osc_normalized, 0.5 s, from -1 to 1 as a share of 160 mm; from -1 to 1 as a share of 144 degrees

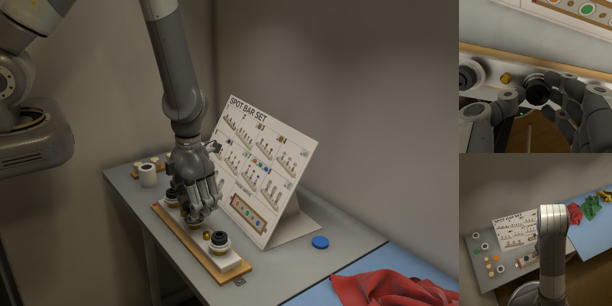R 402 -133 89, 0 0 -100, 23 -97 0, 33, tips 0 -26 176, 30 21 177, 0 30 179, -30 21 177. Camera 76 -922 664, 43 78 -45, 87 -49 -2

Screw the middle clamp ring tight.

[0.019, -0.006, -0.004, -0.001, 0.001, -0.428, 0.77, 0.000, 0.006, -0.004, 0.000, 0.000, 0.000, 0.000, 0.000, 0.000, 0.000, 0.000, 0.000]
